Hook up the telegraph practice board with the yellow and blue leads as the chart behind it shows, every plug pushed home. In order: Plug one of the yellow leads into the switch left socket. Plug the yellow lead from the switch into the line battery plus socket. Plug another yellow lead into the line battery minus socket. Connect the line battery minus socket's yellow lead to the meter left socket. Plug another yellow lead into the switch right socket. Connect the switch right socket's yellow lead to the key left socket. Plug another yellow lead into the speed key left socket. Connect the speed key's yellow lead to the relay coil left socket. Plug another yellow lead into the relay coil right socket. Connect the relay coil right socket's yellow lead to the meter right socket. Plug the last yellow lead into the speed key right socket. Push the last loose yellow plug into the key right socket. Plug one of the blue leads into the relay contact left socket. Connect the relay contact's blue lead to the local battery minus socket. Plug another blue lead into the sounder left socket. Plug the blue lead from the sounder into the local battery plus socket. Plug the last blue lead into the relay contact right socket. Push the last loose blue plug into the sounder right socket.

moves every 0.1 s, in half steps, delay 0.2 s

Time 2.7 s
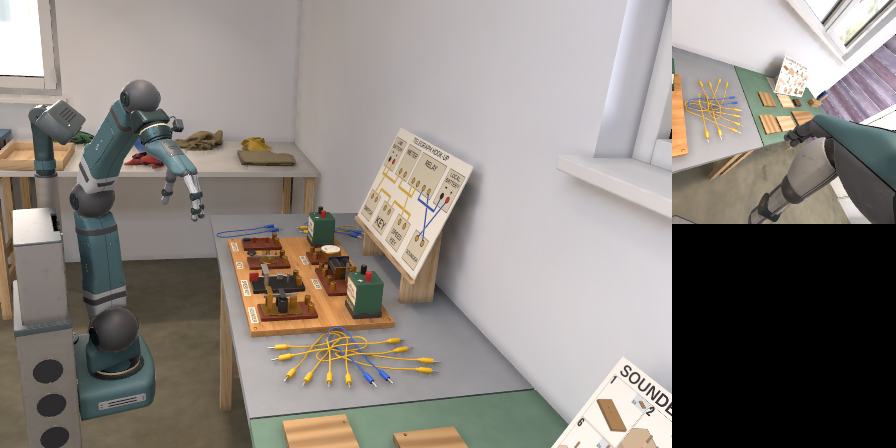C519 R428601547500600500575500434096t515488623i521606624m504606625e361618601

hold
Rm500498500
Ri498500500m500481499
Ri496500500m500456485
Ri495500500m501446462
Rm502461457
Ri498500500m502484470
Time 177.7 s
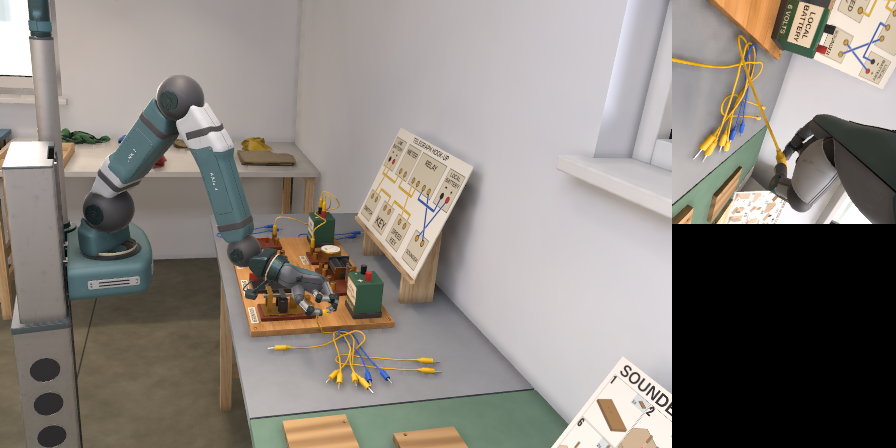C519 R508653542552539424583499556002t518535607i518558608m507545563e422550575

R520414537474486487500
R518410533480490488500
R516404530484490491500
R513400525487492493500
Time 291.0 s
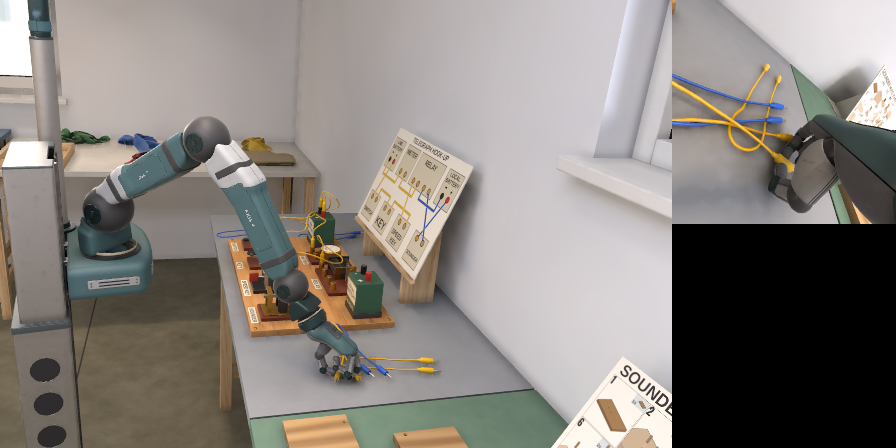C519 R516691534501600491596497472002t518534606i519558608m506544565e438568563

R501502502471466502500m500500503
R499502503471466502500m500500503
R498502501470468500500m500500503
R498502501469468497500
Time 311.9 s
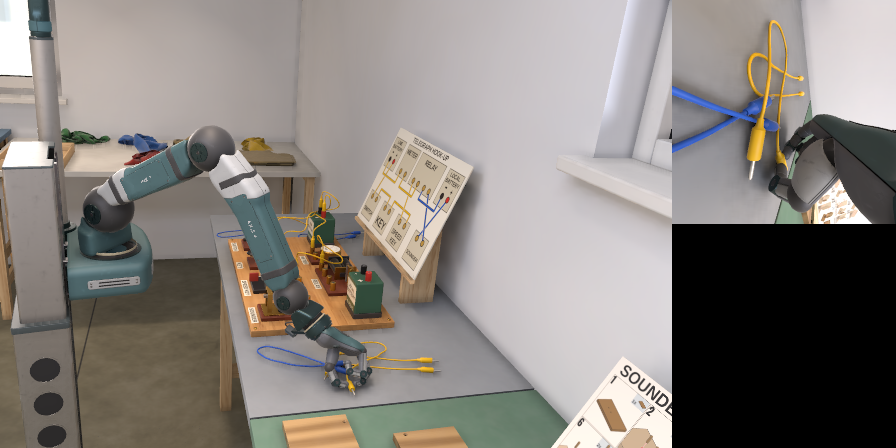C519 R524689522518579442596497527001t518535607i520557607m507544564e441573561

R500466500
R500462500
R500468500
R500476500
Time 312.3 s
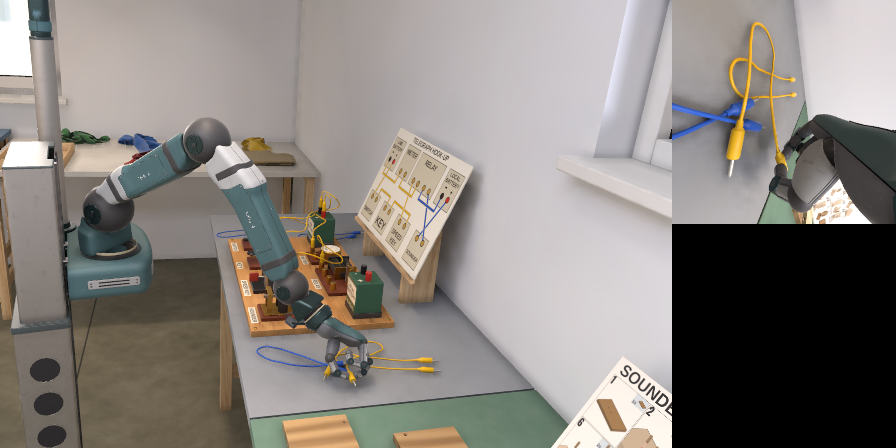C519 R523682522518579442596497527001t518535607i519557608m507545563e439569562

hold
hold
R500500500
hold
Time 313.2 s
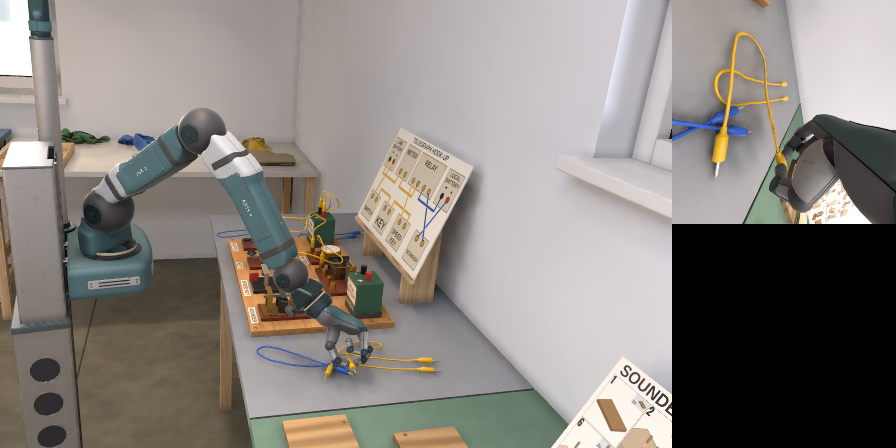C519 R523676525519580443596496527001t517535607i519557608m507545563e436564564

R490468574534518484500
R489468581536520483500
R489470584539518483500
R490472585539516483500
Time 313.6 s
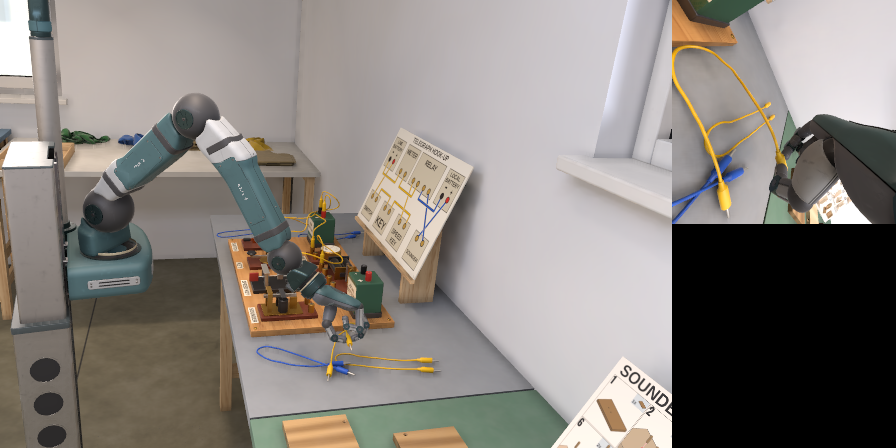C519 R521670540522588459597481513001t517535607i519557608m507545563e431558570

R488476586540516485500
R489478588540514485500
R490480590541512487500
R488480591542512489500
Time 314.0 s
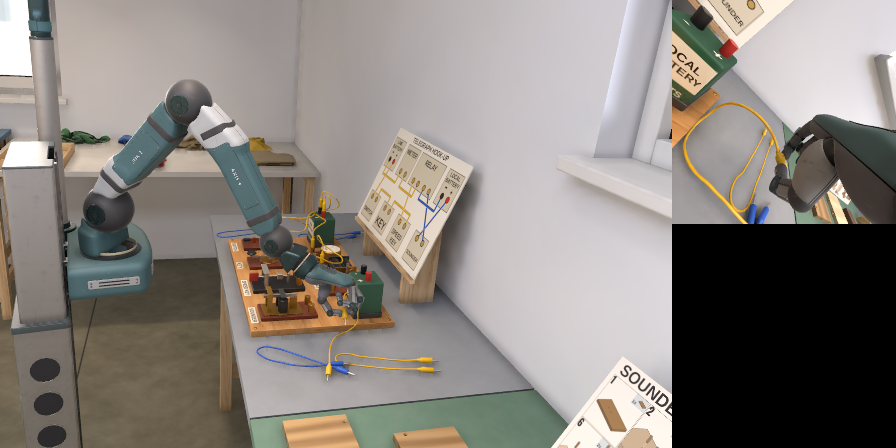C519 R519664560530594483595469493001t517535607i519557608m507545563e426552577

R488484591540510490500
R487486594541510491500
R488488595544508492500
R488492595542508493500
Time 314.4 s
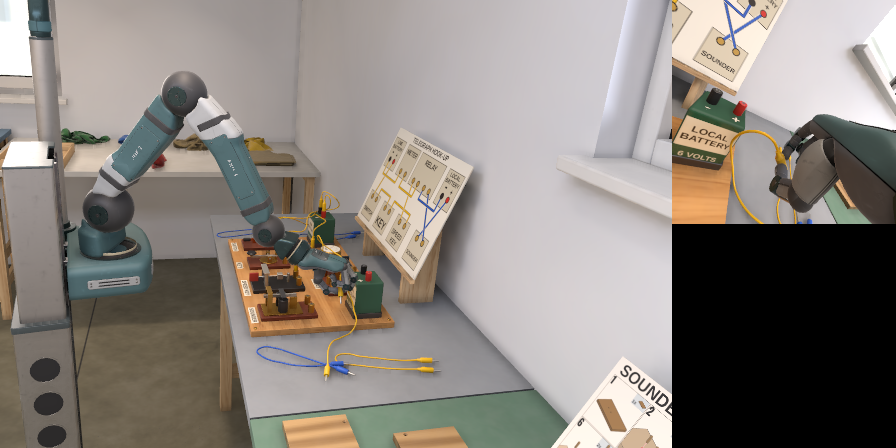C519 R516660580537592508590466475001t517535607i519557608m507545563e422548584

R486494596542506493500
R487498598541504496500t504520486
R488502600540502499500
R488506602541502500500
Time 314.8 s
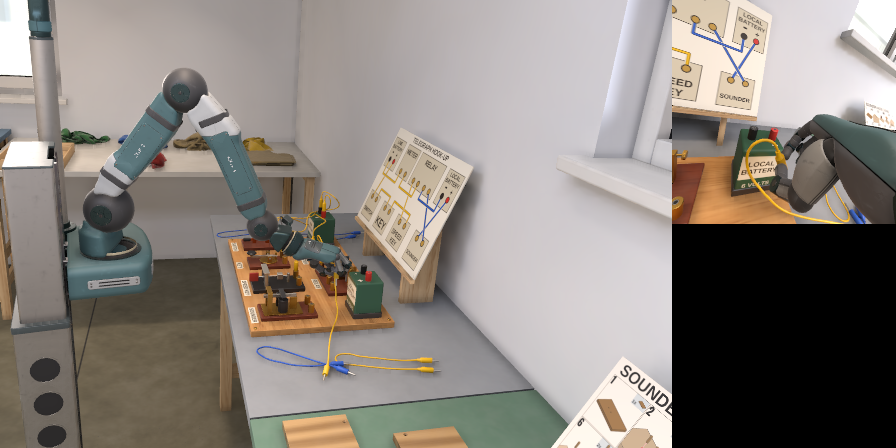C519 R513658601543584534587472460001t517535607i519557608m507545563e421547590

R487510605539500501500
R487514605538498502500
R488520607536498503500
R488526602531494503500
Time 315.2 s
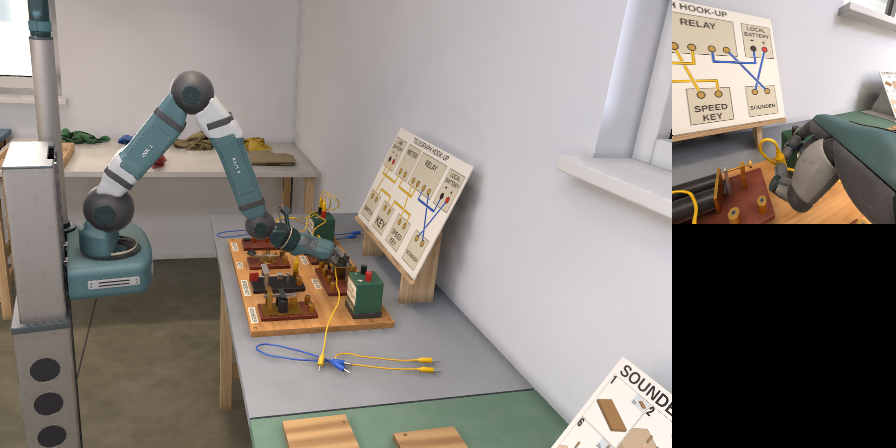C519 R511659624543570557587486452001t518535607i519557608m507545563e423549597

R490528590520492503500
R492526573510490501500
R492520552504492500500
R496514534502494499500
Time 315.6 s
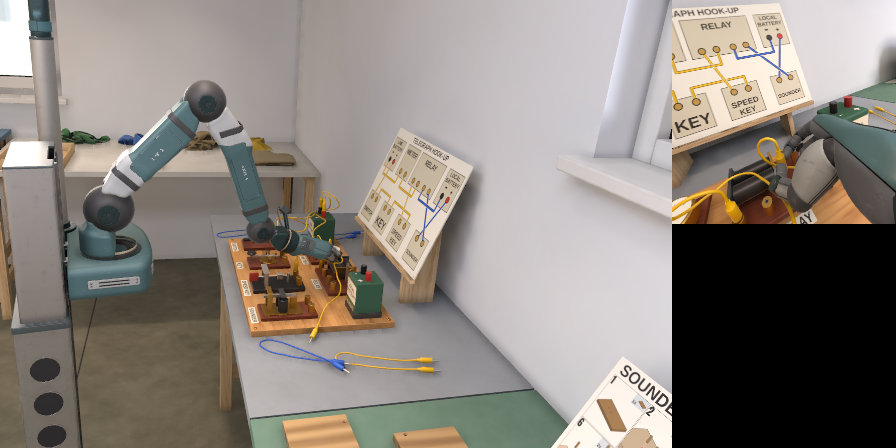C519 R508664645539559571589497454001t518535607i519557608m507545563e428555607

R497510520500496500500
R498504513
R499502507500498500500
hold
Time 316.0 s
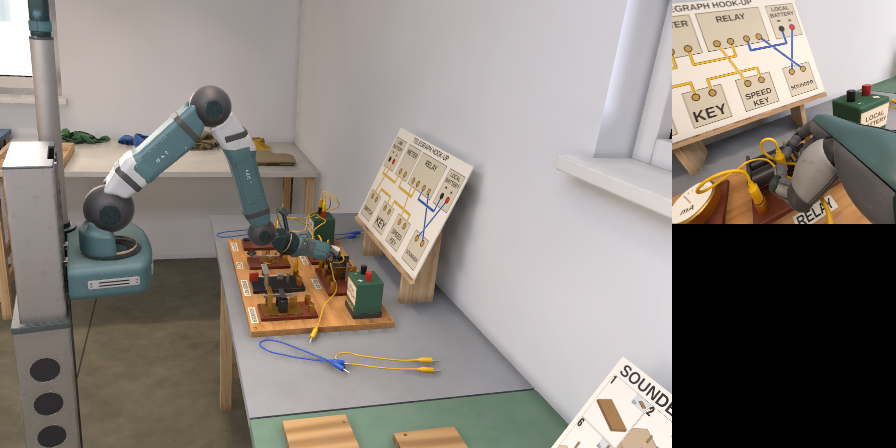C519 R507667652536558573591497458001t518535607i519557608m507545563e431559611

hold
R498504501500498496500
R498510501501498493500
R498512501
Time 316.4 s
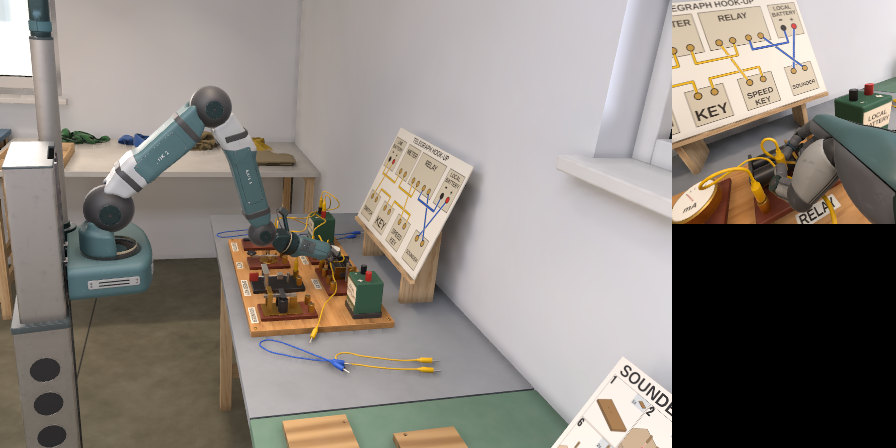C519 R507667652536558573591497458001t518535607i519557608m507545563e431559612

R500510500t502520487i503481487
R500508500
R500506500
R500506500
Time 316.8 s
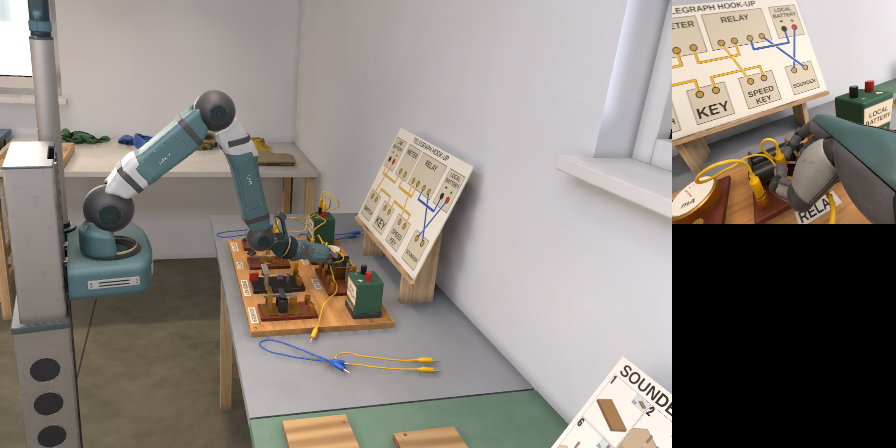C519 R507670653537557574591494459001t518535607i519557608m507545563e433561613

R500506500
R500508500500500500500
hold
R500508500
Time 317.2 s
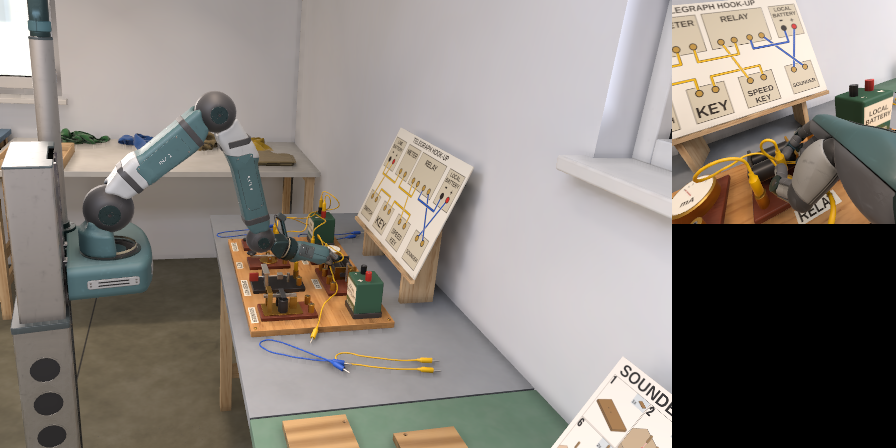C519 R507670653537557574591494459001t517535607i519557608m507545563e434562613

hold
hold
R502504499
R500506500t503524483i504478483
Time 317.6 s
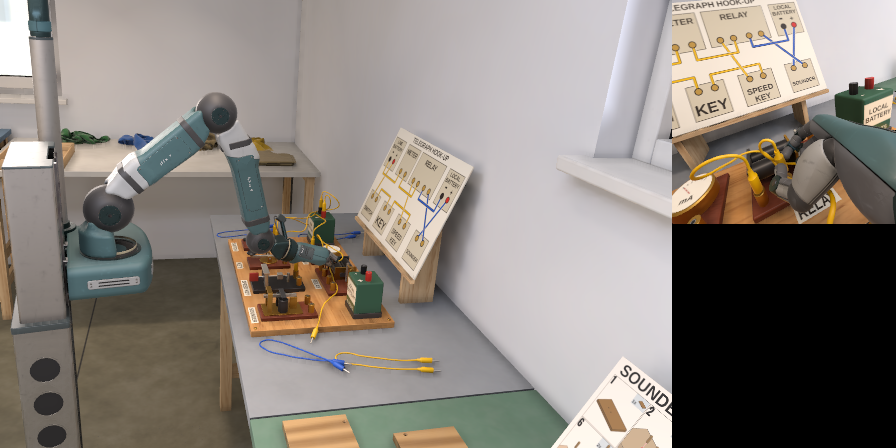C519 R507671652537557574591494459001t517535607i519557608m507545563e434563613

R500508500t504525482i505477482
R501510502t504526482
R501512502
R500514500
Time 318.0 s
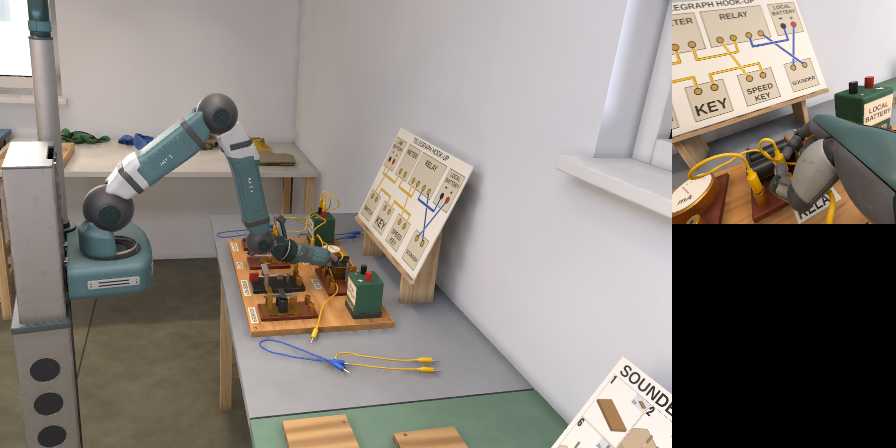C519 R507672652537557574591494459001t518535607i519557608m507545563e435563613

R500516500
R499518503
R499520503
R499524503
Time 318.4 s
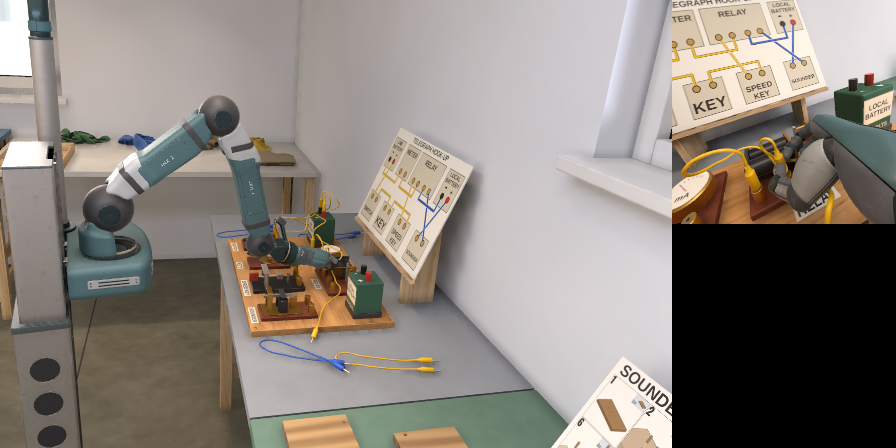C519 R507673652537556574591494459001t519535608i519557607m507545563e436564614

R499522503
R497522504
hold
hold
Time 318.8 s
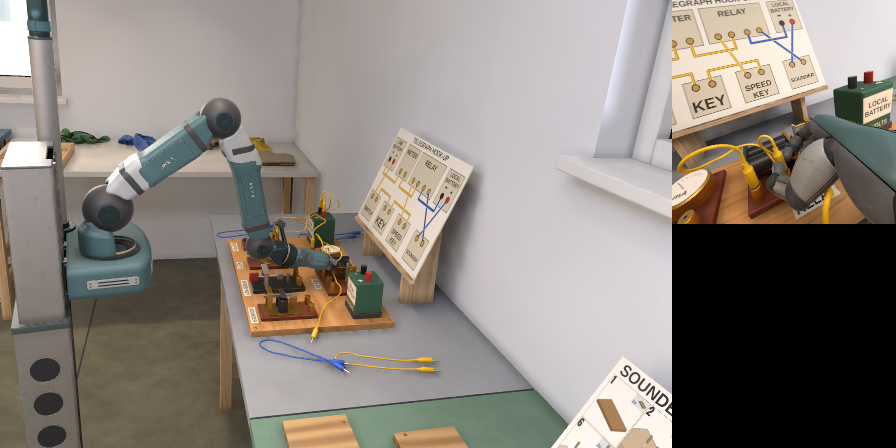C519 R507675652538556574591493459001t522535607i519557607m507545563e437566614

R497510504
R497502504
R498500505
hold
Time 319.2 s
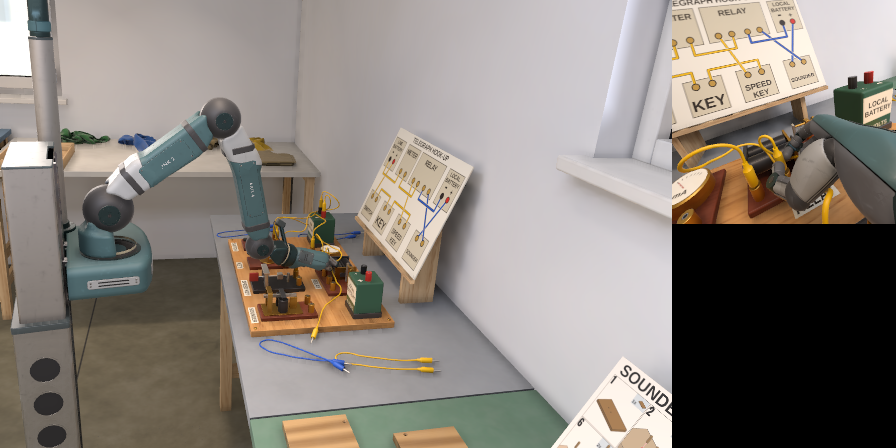C519 R507675652537557574591493459001t521535607i519557607m507545563e437566614

hold
R500500500500500500500
hold
hold
hold
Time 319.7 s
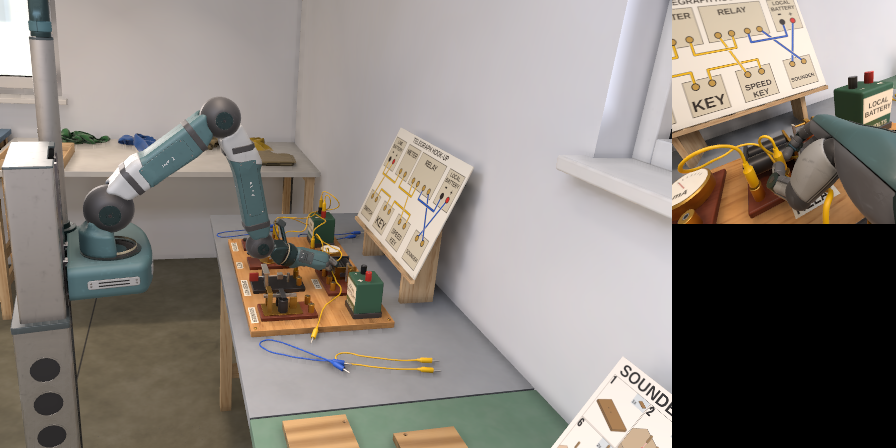C519 R507675652537557574591494459001t521535608i518557608m507545563e436565614

R500500500
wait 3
Ri505477483
Rt499518487i503484489m500500503
Rt498506496i501497497m500500506
Rt497496499i499506500m500499510
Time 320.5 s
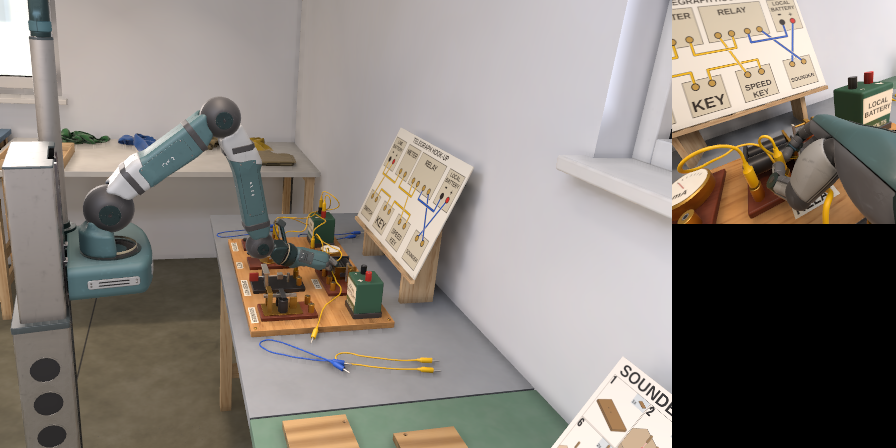C519 R507675652537557574591494459001t521535608i519557608m507545563e436565614

Rt497495500i499507500
Rt497494500i499507500m499500505
Ri498506501
Rt499499500i498505501m500500501
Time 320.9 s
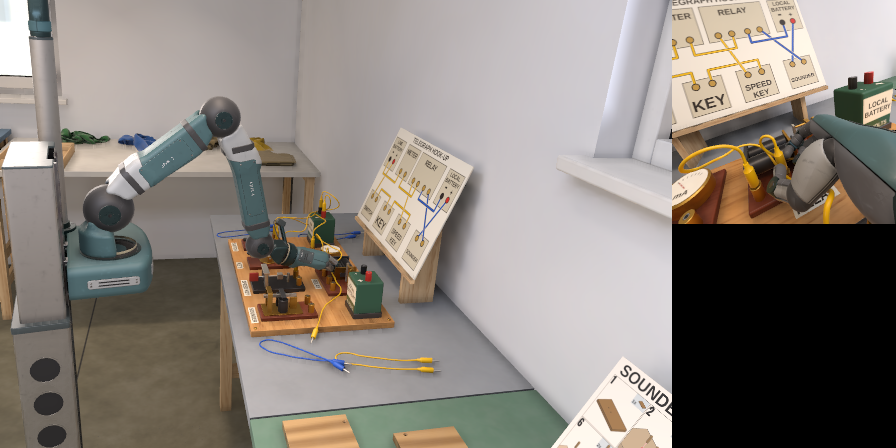C519 R507674652537557574591494459006t518532607i519561607m507544573e436565614

Rt500501500
hold
R501502502
R500494504504502503500
R498486505506502503500i499501501
